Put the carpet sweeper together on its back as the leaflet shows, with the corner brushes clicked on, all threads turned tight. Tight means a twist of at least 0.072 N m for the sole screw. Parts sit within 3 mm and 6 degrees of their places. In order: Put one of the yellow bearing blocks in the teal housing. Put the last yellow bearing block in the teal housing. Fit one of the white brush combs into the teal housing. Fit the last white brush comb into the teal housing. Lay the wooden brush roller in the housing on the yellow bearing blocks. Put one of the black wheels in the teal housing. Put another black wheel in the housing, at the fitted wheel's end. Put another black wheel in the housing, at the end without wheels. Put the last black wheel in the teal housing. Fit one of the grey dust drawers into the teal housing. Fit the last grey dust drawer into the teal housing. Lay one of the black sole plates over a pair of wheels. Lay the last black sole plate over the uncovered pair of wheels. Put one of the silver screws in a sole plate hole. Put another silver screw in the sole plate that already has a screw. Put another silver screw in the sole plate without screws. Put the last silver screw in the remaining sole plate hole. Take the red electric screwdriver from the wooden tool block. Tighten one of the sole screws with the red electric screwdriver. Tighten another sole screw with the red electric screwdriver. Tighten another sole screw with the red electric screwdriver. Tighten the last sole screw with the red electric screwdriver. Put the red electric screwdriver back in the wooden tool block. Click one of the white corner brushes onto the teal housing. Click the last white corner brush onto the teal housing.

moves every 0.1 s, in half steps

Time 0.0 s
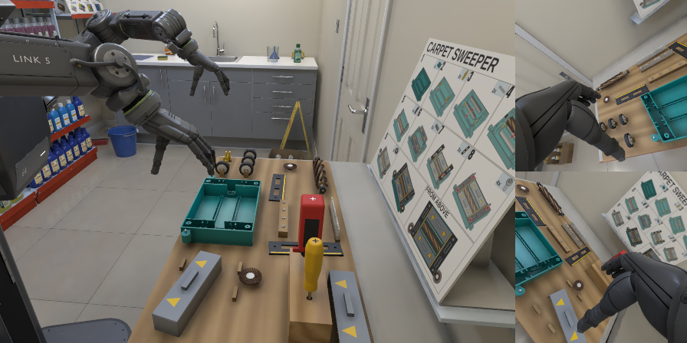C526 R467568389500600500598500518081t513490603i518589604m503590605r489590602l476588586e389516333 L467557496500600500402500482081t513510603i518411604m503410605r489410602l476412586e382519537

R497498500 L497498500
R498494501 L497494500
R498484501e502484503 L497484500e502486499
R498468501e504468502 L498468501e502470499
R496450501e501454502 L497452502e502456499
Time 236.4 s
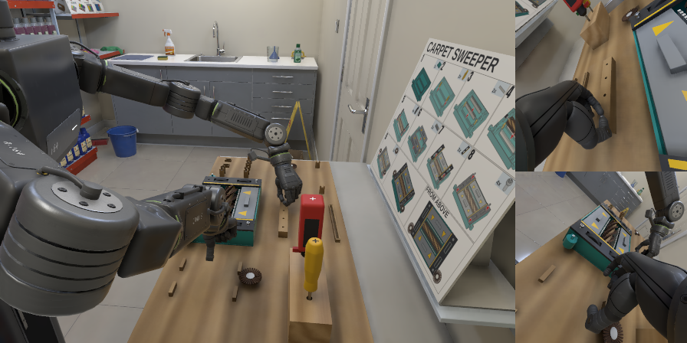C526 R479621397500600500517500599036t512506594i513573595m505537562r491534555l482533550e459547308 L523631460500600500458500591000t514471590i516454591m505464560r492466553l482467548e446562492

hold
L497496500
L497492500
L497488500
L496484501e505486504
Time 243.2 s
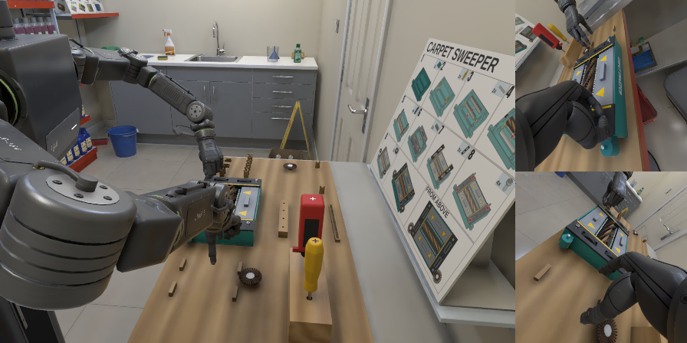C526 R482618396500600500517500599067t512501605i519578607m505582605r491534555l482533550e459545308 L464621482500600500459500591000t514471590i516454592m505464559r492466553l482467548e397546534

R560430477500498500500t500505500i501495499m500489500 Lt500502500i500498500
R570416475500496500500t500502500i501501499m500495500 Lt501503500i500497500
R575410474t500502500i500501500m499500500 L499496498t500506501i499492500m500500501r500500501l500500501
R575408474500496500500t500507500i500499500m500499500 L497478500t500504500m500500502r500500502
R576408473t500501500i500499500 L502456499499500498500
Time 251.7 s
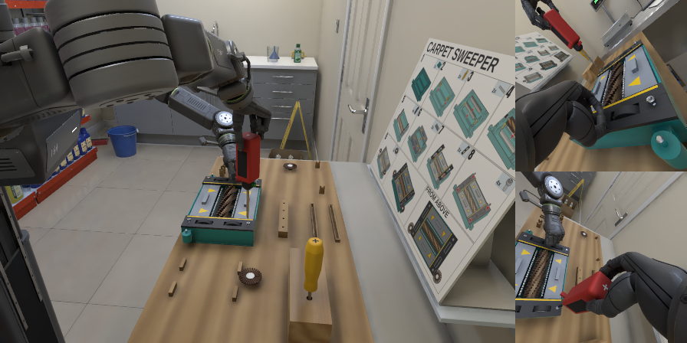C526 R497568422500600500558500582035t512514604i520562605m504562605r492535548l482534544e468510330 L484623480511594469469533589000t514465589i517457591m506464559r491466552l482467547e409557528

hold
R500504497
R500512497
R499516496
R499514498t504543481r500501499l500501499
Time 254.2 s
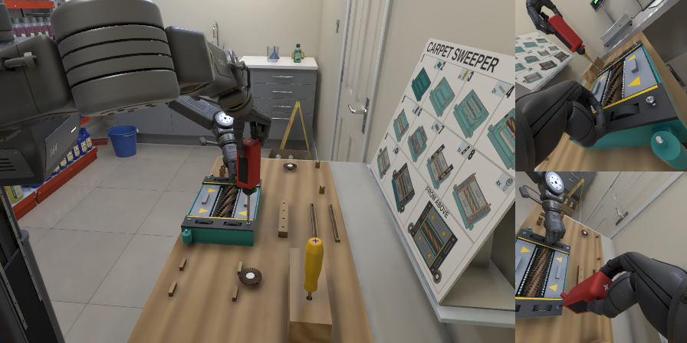C526 R497571422500600501558499582035t511514604i520562605m504563605r492535547l482535543e469512330 L484623480511594468469533589000t514466588i516457591m506464559r491466552l482467547e409558528

hold
hold
hold
hold
hold
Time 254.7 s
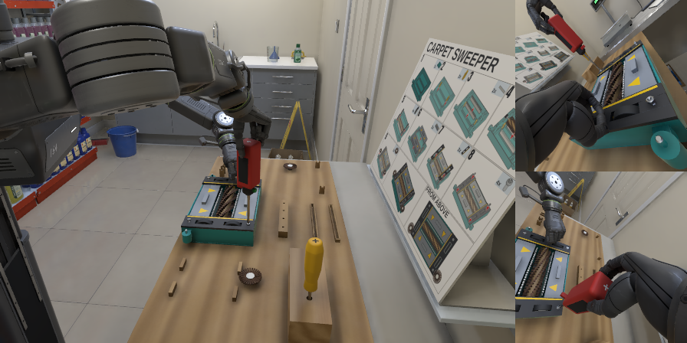C526 R497572422500600501558499582035t511514604i520562605m504563605r492535547l482535543e469512330 L484623480511594468469533589000t514465589i516457591m506464559r491466552l482467547e409558528

hold
hold
hold
Rt507543481r499501500 Lt501501500
hold
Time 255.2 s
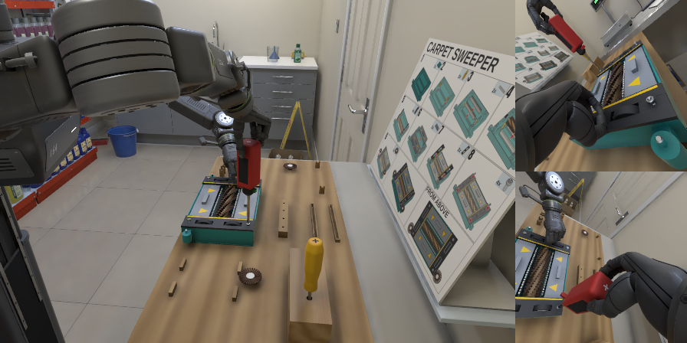C526 R497572422500600501558499582035t511514604i520562605m504563605r492536547l482535543e469512330 L484623480511594468469533589000t514465589i516457591m506464559r491466552l482467547e409557528

hold
Lt501501501
hold
hold
hold
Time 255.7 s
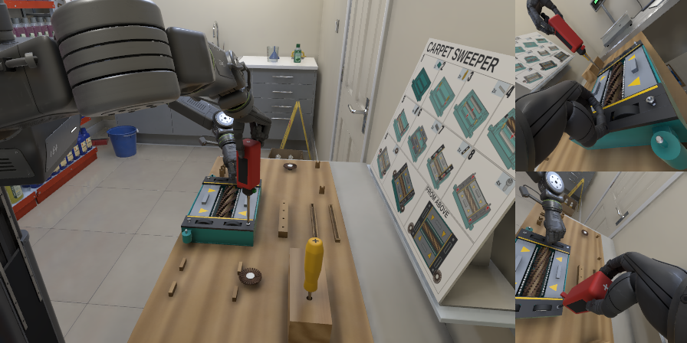C526 R497572422500600501558500582035t512514604i520562605m504562605r491536547l482535543e469513330 L484623480511594468469533589000t514466589i516457591m506464559r491466552l482467547e409557528

R499506498500502500500
hold
hold
hold
hold
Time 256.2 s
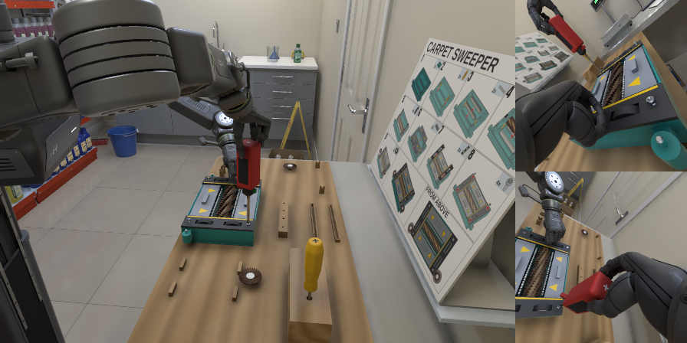C526 R497572422500600501558499581035t510514604i520562605m505563605r491536547l482535543e469513330 L484623480511594468469533589000t514465589i516457591m506464559r491466552l482467547e409557528

Li501501500
hold
Rt516543481i497480494m499476490
hold
Rt523543481i497482494
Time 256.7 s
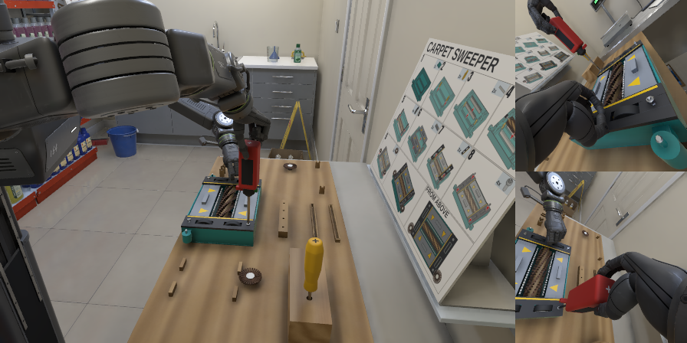C526 R496572422500600501557499582033t499515603i521558605m508563605r491536547l482535543e469513330 L484623480511594468469533589000t514465589i517456592m506464559r491466552l482467547e409558528

hold
Rt525544480
hold
hold
Rt525544480i496482494m496475489
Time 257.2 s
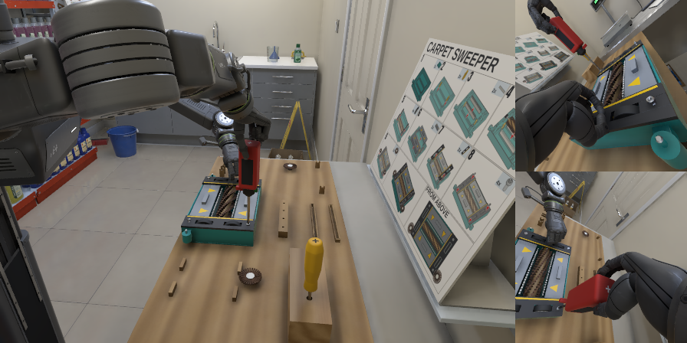C526 R497572422500600501557499582034t501515603i521558605m508563605r491536547l482535543e469513330 L484623480511594468469533589000t514465589i517456592m506464559r491466552l482467547e409557528

hold
Li499502499
Rt519545479i497479493m497476490
hold
hold
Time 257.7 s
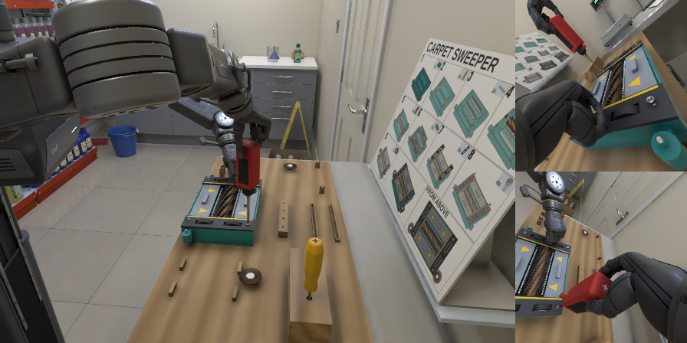C526 R497572422500600501557499582035t513513605i520561605m507562604r491536547l482535543e469513330 L484623480511594469469533589000t514466589i516456591m506464559r491466552l482467547e409557528

hold
hold
Rt509545479m497479491
hold
Rt503545480m499482492
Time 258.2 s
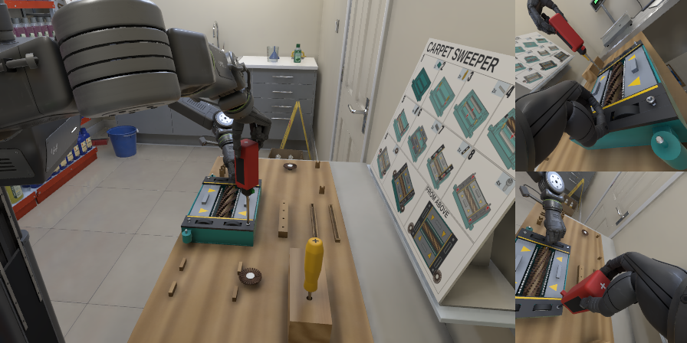C526 R497572422500600501557499582035t521513604i519561605m504559604r491536547l482535543e469513330 L484623480511594468469533589000t514465589i516456591m506464559r491466552l482467547e409557528

hold
Rt502545480
hold
Rt499544480
hold
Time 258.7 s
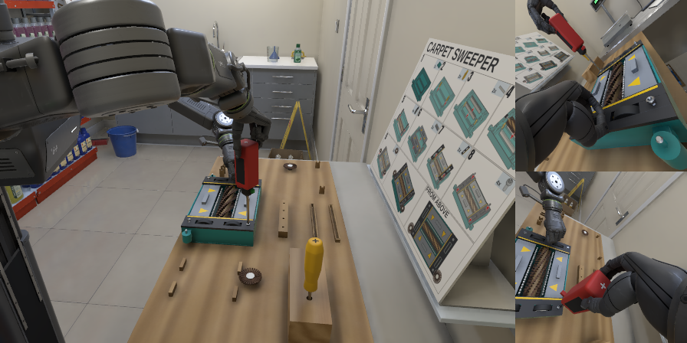C526 R497572422500600501558499582035t519513604i520561605m506560604r491536547l482535543e469513330 L484623480511594468469533589000t514465589i516456591m506464559r491466552l482467547e409557528

hold
hold
Rt503544481
hold
hold
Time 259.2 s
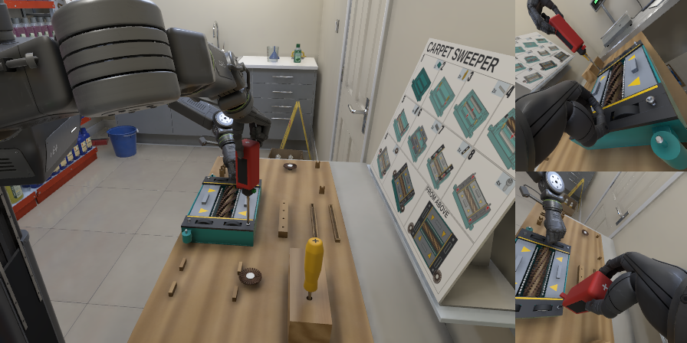C526 R497572422500600501558499582035t512514604i520561605m506562604r491536547l482535543e469513330 L484623480511594468469533589000t514465589i516456591m506464559r491466552l482467547e409557528

hold
hold
hold
hold
hold
Rt509544481m498478491
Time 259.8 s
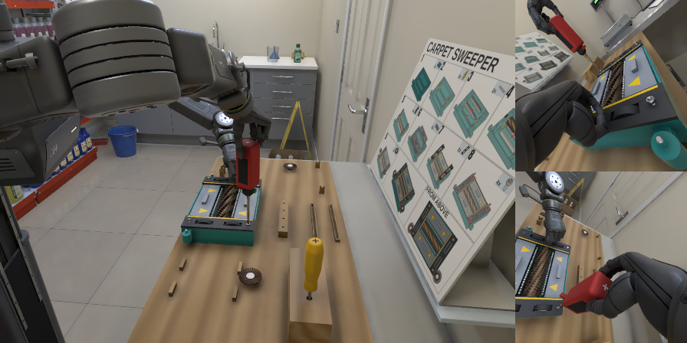C526 R497572422500600501558499582035t512514604i520561605m506562604r491536547l482535543e469513330 L484623480511594468469533589000t514465589i516456591m506464559r491466552l482467547e409557528

hold
R500508497
hold
hold
hold
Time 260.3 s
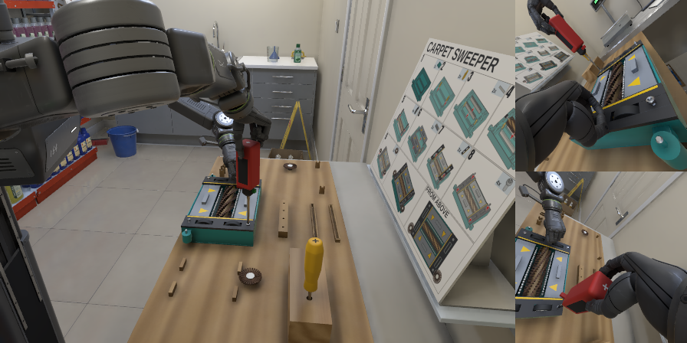C526 R497572422500600501558499582035t513514604i520561605m506562604r491536547l482535543e469513330 L484623480511594468469533589000t514465589i516456591m506464559r491466552l482467547e409557528

Li501501499
hold
hold
Rt516544480i497480493m498476490
hold
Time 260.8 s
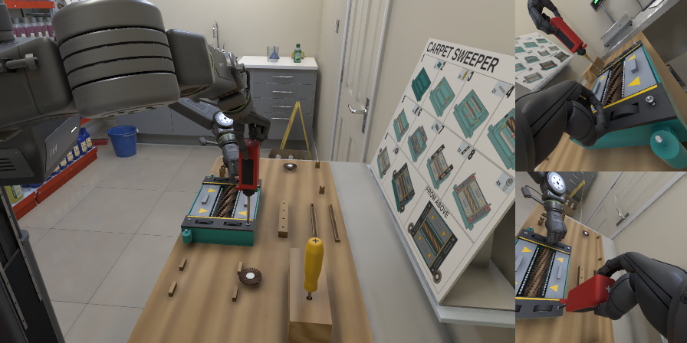C526 R496572422500600501557499582033t499515603i521558605m509564605r491536547l482535543e469513330 L484623480511594468469534589000t514465589i517456591m506464559r491466552l482467547e409558528

Rt525544480i496482494m496474489
hold
hold
Rt525544480m493473488
hold
hold
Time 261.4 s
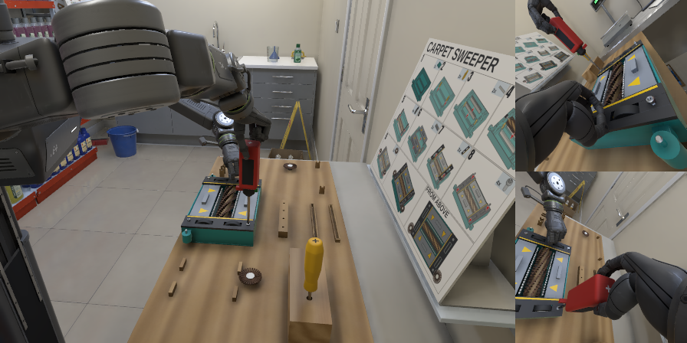C526 R497572422500600501557499582033t500515603i521558605m509564604r491536547l482535543e469513330 L484623480511594468469533589000t514465589i517456591m506464559r491466552l482467547e409558528

hold
hold
hold
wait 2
R500502497 Li500502500
R500498497498504501500
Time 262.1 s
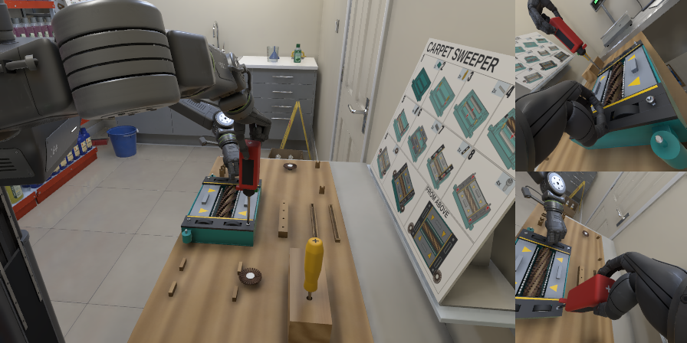C526 R497572422500600501556499583033t500515603i520559605m508564605r491536547l482535543e469513330 L484623480511594468469533589000t514465589i517456591m506464559r491466552l482467547e409557528

R500496497498500501500 Li500502499
R500496497497492500500i497481494m496474489 Li500502499
R499496498497480500500
R499496498499468498500
R499496498500460500500i496479492
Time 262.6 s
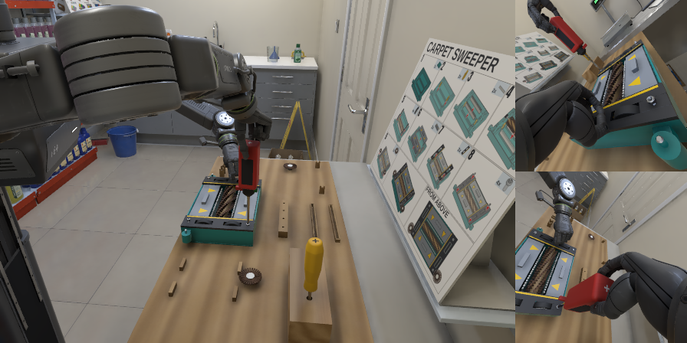C526 R497572422500600501545499589035t506514604i521560605m509563605r491536547l482535543e469515329 L484623480511594469469533589000t514465589i517456591m506464559r491466552l482467547e409557528

R499496498500458500500
R497496500498460501500t518545479e508524504
R498496501500464500500
R498496501500470500500i498478493m496477490
R498494501500474500500
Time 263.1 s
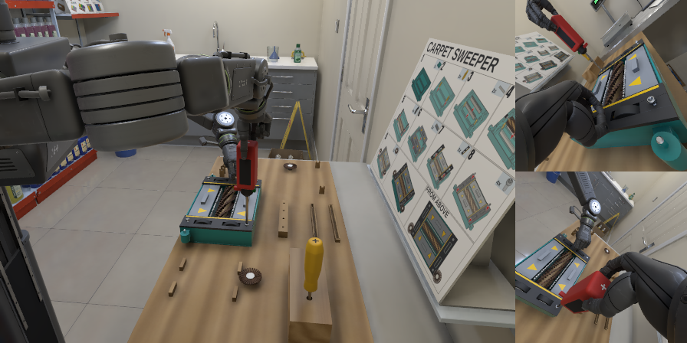C526 R497572422500600500515500599035t519512605i519560605m507560604r491536547l482535543e470520329 L484623480511594469469533589000t514465589i517456591m506464559r491466552l482467547e409557528

R497492500500480500500t509546479m497479491
R497492500500484500500m499481492
R499490498500488500500t505545479i498477492
R500490500500488500500e503502508
R500492500500488500500t501544480e503502508
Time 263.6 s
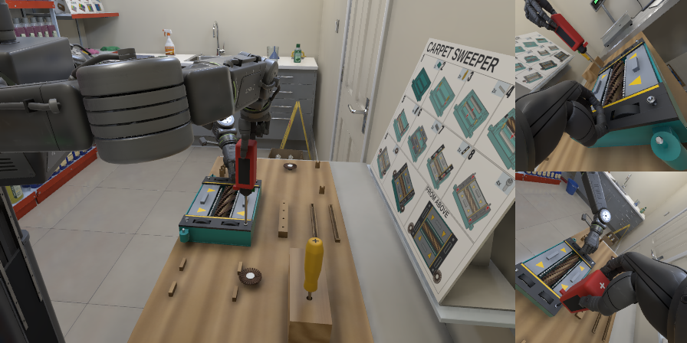C526 R497571422500600500501500600034t524514604i519562606m505559605r491536547l482535543e471523330 L484623480511594468469533589000t514465589i517456592m506464559r491466552l482467547e409557528

R497494500500488500500e504504509
R499494498500488500500t498543481m500482492
R497494500500488500500
R497494500t496543481
hold
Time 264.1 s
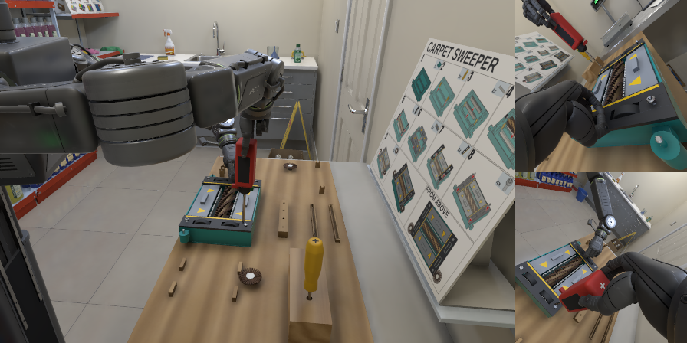C526 R497571422500600500491500600034t525514604i519562606m505559605r491536547l482535543e472524331 L484623480511594468469534589000t514465589i517456591m506464559r491466552l482467547e409557528

R499500498500498500500t495544481i498477492
R499498498t494544481
hold
Rt494543481
hold
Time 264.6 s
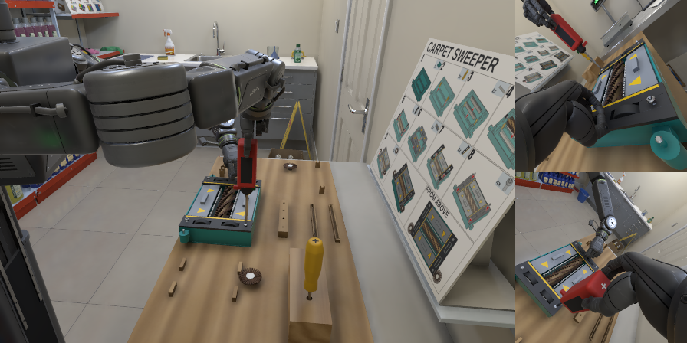C526 R497571422500600500490500600035t519514605i518562605m505560605r491536547l482535543e472525331 L484623480511594468469534589000t514465589i517456591m506464559r491466552l482467547e409557528

hold
Rt499543481i499477493
R499494498
R497476500
R499458506500502500500
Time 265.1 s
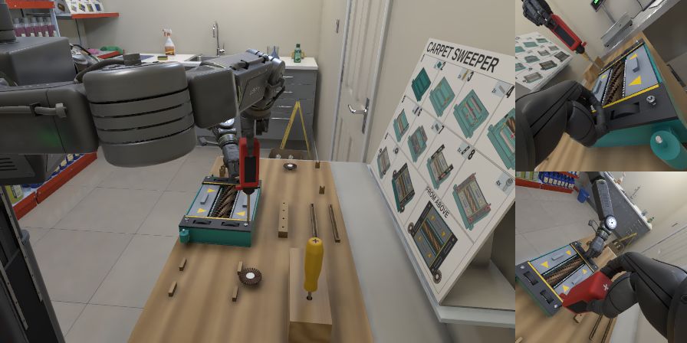C526 R497570422500600500490500600035t511514604i519562605m505563605r491536547l482535543e472524331 L484623480511594468469534589000t514465589i517456591m506464559r491466552l482467547e409557528

R500450532500516500500i499478493m499477491e502466528
R504456561500530500500e505456548
R506470584500542500500e506448571
R507480596500546500500
R506486599502548499500 Li500502499
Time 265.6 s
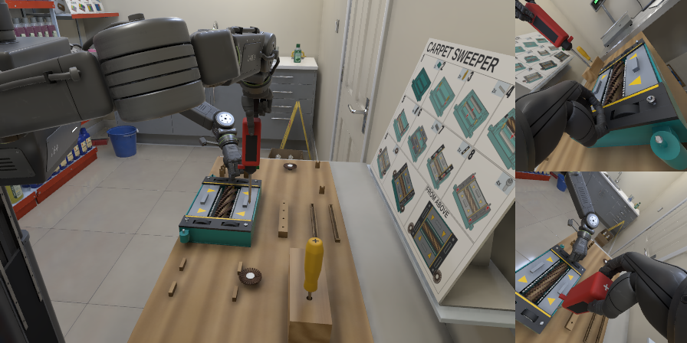C526 R498562435500600500512500599035t509515604i520562605m505563606r491536547l482535543e473515342 L484623480511594468469534589000t514465589i517456591m506464559r491466552l482467547e409557528

R506488599500550497500
R506488599500550497500
R507488600500550497500t507542482m499476489e481458612
R507488600500550497500e474464616
R507488600500552497500
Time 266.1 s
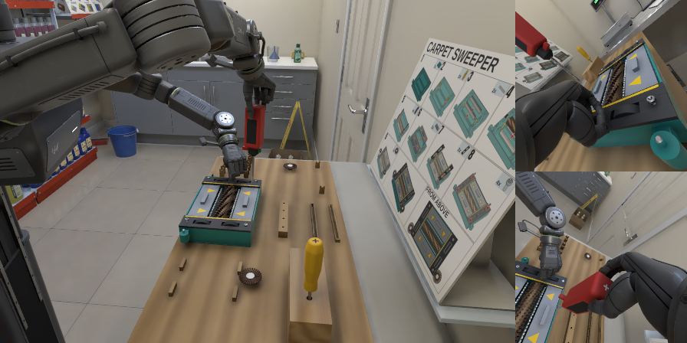C526 R500560457500600499548501588035t510514604i520562605m506563606r491536547l482535543e470506365 L484623480511594468469534589000t514465589i516456591m506464559r491466552l482467547e409557528

R506488599500550497500e469500620
R507492596500550497500t508543481e470524617
R505514583502542499500e478550601
R503538564503534498500e487562582
R501550536500520497500e497564548
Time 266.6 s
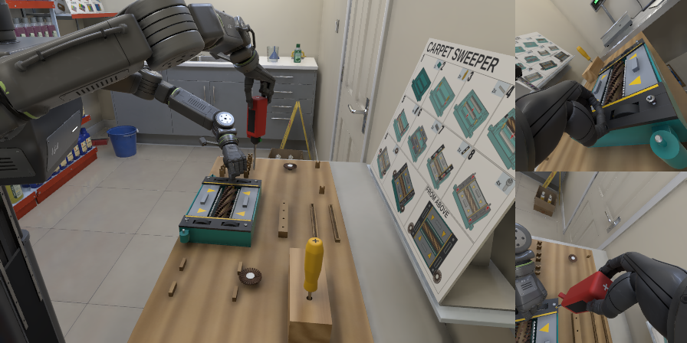C526 R502562477499600499575501567035t512514604i520562605m506563605r491536547l482535543e465511388 L484623480511594468469534589000t514465589i516456591m506464559r491466552l482467547e409557528

R500544514500510497500e505554521
R498528501
R499512498
hold
hold
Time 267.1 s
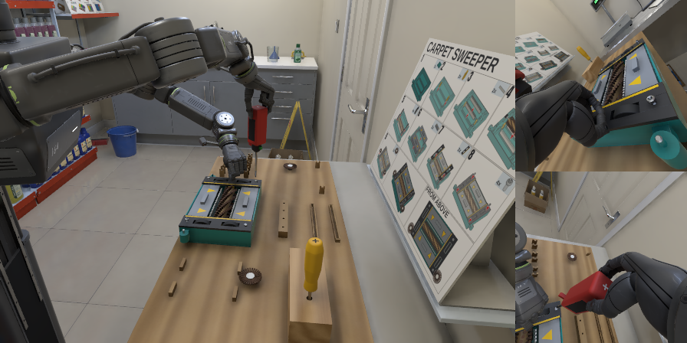C526 R503568479500600499577500563035t512514604i520562606m506563605r491536547l482535543e466518391 L484623480511594468469534589000t514465589i516456591m506464559r491466552l482467547e409557528

hold
hold
hold
R498498497t507543481
R497498495
hold
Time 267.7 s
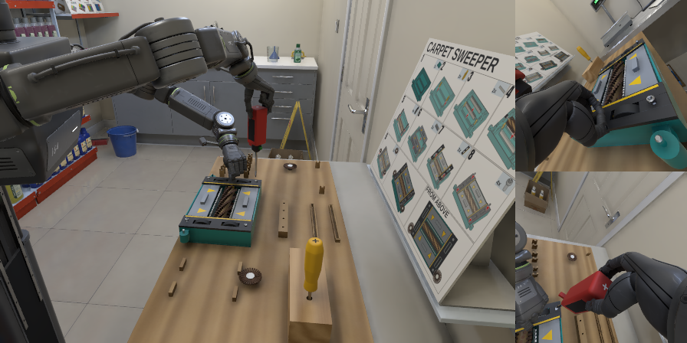C526 R502568479501600499577500563035t514514604i520562606m506562605r491536547l482535543e466518391 L484623480511594468469534589000t514465589i516456591m506464559r491466552l482467547e409557528

hold
hold
hold
hold
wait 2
R498496494502502499500
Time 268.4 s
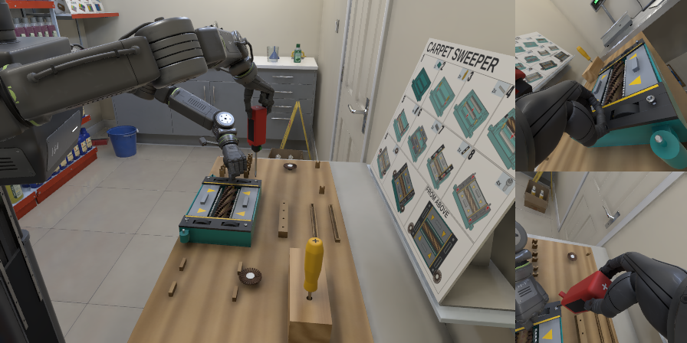C526 R502568479501600499577500563035t515514605i520562606m506562605r491536547l482535543e466518390 L484623480511594468469534589000t514465589i516456591m506464559r491466552l482467547e409557528

R497496492500502497500e503506498
hold
R498496494499502498500
hold
Rt503543481
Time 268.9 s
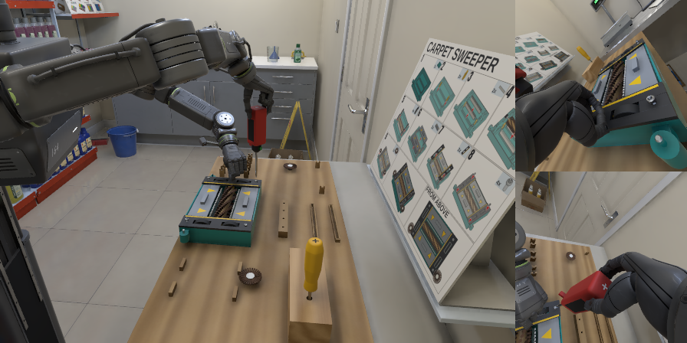C526 R502568478502600499578499562035t515514605i520562605m506562605r491536547l482535543e467518390 L484623480511594468469534589000t514465589i516456591m506464559r491466552l482467547e409557528

R499498498
hold
hold
R496504498
R496510498e504518502
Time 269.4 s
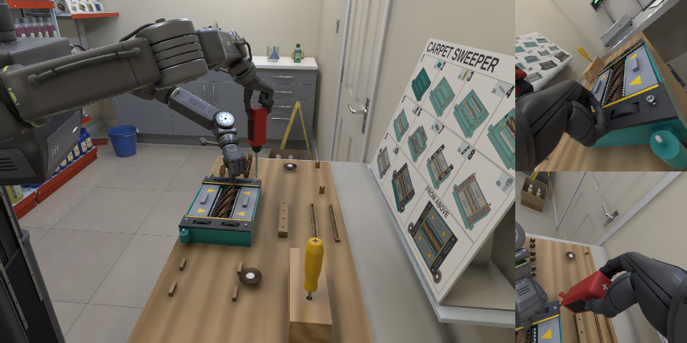C526 R502568478502600499578499562035t514514604i520562605m506562605r491536547l482535543e466519390 L484623480511594468469534589000t514465589i516456591m506464559r491466552l482467547e409557528

R496514498e506524501
R499514498e504526499
hold
hold
R498500497
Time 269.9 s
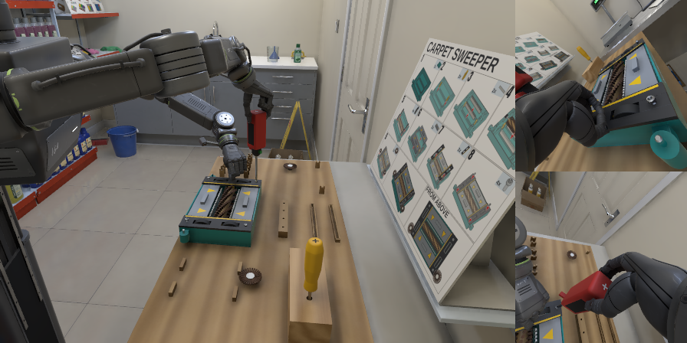C526 R502571478502600499578499562035t514514604i520562605m506562605r491536547l482535543e467522390 L484623480511594468469534589000t514465589i516456591m506464559r491466552l482467547e409557528

hold
hold
R499504498t502543481
R499508498e501516502
R499512498e502520499
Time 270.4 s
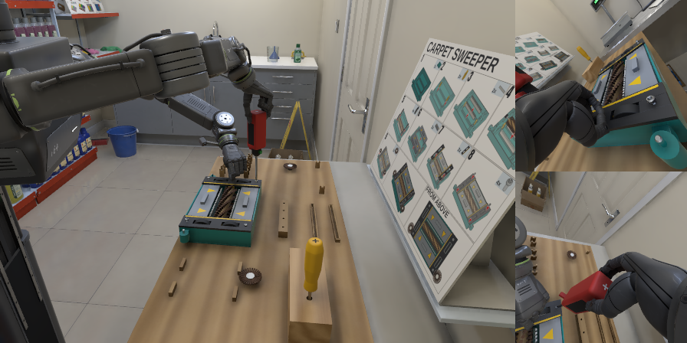C526 R502571478502600499578499562035t512514604i520562605m506562605r491536547l482535543e468523390 L484623480511594468469534589000t514465589i516456591m506464559r491466552l482467547e409557528

R499514496e504524499
R500514497
hold
Rt508543482i498480494
hold
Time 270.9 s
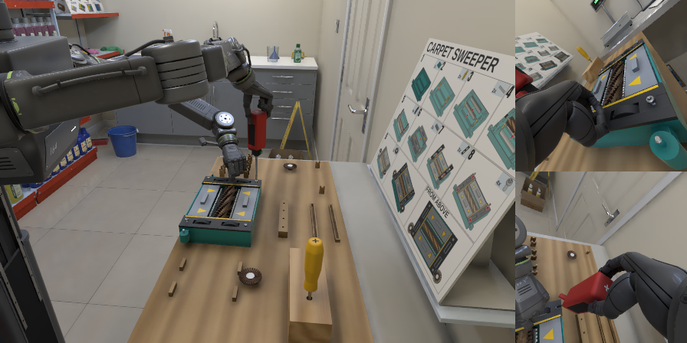C526 R502571478502600499578499562035t509514604i520561605m506562605r491536547l482535543e468525390 L484623480511594468469534589000t514465589i516456591m506464559r491466552l482467547e409557528

hold
Rt509544481
hold
hold
hold
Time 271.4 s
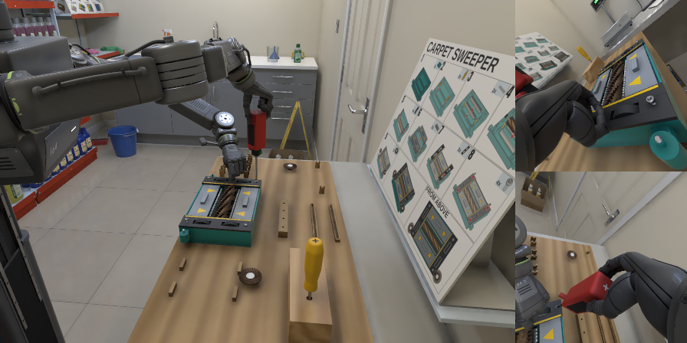C526 R502572478502600499578499562035t511513604i521561605m506562604r491536547l482535543e468525390 L484623480511594468469534589000t514465589i516456591m506464559r491466552l482467547e409557528

hold
hold
hold
hold
hold
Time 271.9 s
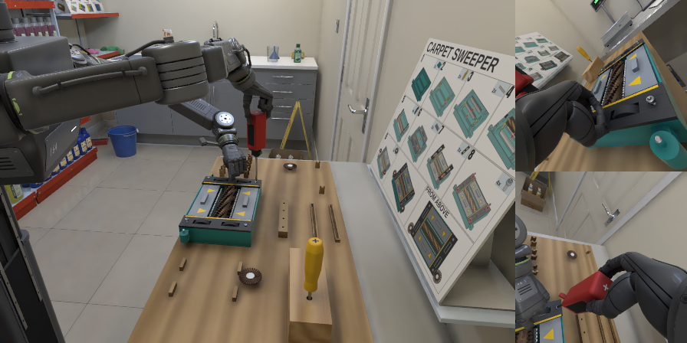C526 R502572478502600499578499562035t512513604i521561605m506562604r491536547l482535543e468525390 L484623480511594468469534589000t514465589i516456591m506464559r491466552l482467547e409557528

Rt508544481
hold
hold
hold
hold
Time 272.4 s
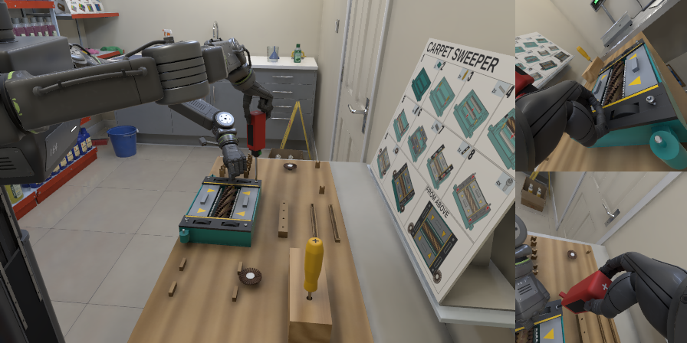C526 R502572478502600499578499562035t515513604i521561605m506561604r491536547l482535543e468525390 L484623480511594468469534589000t514465589i516456591m506464559r491466552l482467547e409557528

hold
hold
hold
hold
hold
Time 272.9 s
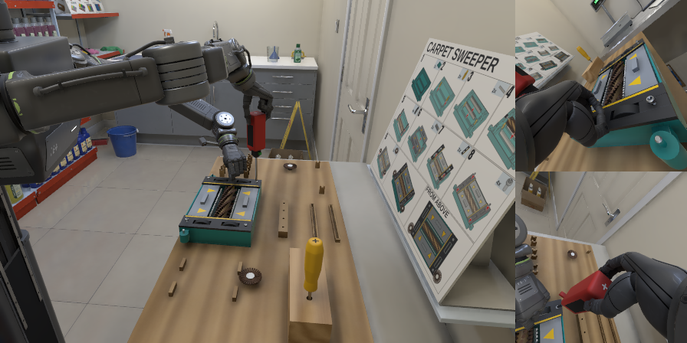C526 R502572478502600499578499562035t515513604i521561605m506561604r491536547l482535543e468525390 L484623480511594468469534589000t514465589i516456591m506464559r491466552l482467547e409557528

hold
hold
hold
hold
hold
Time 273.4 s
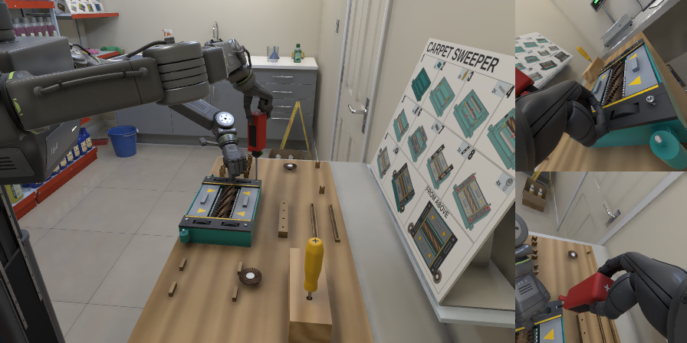C526 R502572479502600499578499563035t505514603i522560605m508564605r491536547l482535543e468526389 L484623480511594468469534589000t514465589i516456591m506464559r491466552l482467547e409557528

Rt516543481i496481494m497475489
hold
Rt521543481m495473489
Rt522543481m494473488
Rt523543480
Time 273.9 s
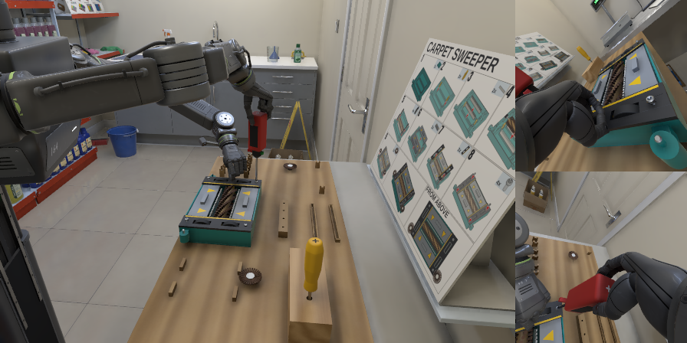C526 R502572479502600499577499564034t502515603i521559605m505564605r491536547l482535543e468526389 L484623480511594468469534589000t514465589i516456591m506464559r491466552l482467547e409557528

Rt523544480m499475490
Rm497474489
hold
hold
Ri497481494m501476491
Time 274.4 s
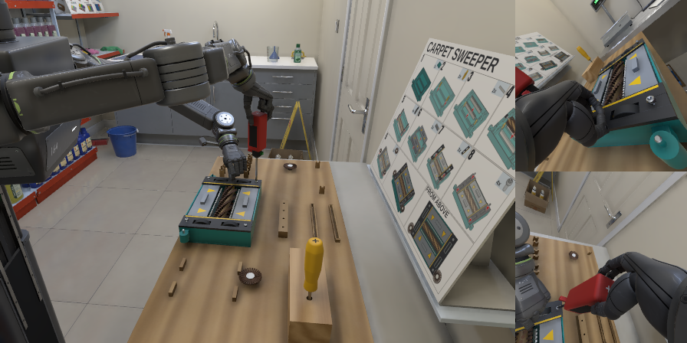C526 R502572479502600499577499564035t504514603i520559605m502564605r491536547l482535543e468526389 L484623480511594468469534589000t514465589i516456591m506464559r491466552l482467547e409557528

hold
hold
R499500496
R499498496500504500500e500510503
R499498496500498500500e503520500
R500498497500490500500
